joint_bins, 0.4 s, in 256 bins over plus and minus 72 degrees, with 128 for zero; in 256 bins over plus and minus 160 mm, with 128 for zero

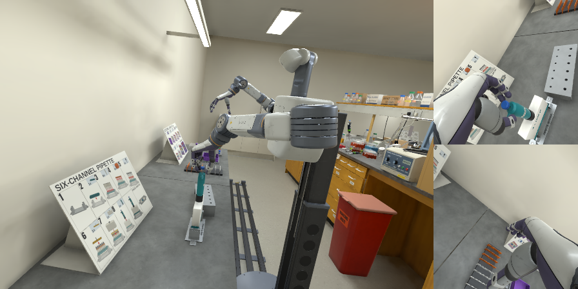R joints 82 103 -51 129 -86 80 -151, 375 -409 462, 0 0 -100, 100 0 0, 96, tips 15 -12 123, 21 106 124, 4 106 125, -13 107 122, -28 104 102. L joints 100 70 -109 132 66 -47 34, 441 187 271, 0 -2 -100, -79 62 -1, 33, tips 15 -23 124, 24 -71 126, 6 -70 125, -10 -40 66, -21 -39 60. Torso joints 805. Base. Camera 434 1026 565, -4 -98 -22, -99 2 12

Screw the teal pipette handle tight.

127 128 129 128 128 128 128 255 128 128 128 128 128 128 128 128 128 128 128 128 128 128 128 102 115 146 136 89 83 200 64 128 125 128 128 133 128 129 132 128 128 128 128 128 128 128 128 128 128 128
